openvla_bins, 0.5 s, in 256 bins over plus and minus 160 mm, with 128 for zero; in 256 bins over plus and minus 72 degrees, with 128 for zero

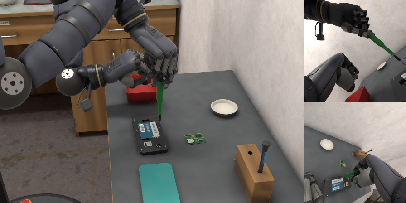R 18 -44 908, -3 90 43, 90 22 -38, 3, tips 15 34 124, 16 59 125, 6 45 63, -10 43 56, -22 42 50. L 11 -62 1042, 84 26 48, -51 71 50, 0, tips 21 -44 80, 18 -48 125, 6 -43 74, -10 -40 67, -22 -39 60. Base. Camera 1489, -1 -83 -56

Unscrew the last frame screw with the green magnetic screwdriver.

128 131 130 128 128 128 0 128 128 128 128 128 128 128 128 128 128 128 128 128 128 128 128 128 128 128 128 128 0 128 128 128 128 128 128 128 128 128 128 128 128 128 128 128 128 128 128
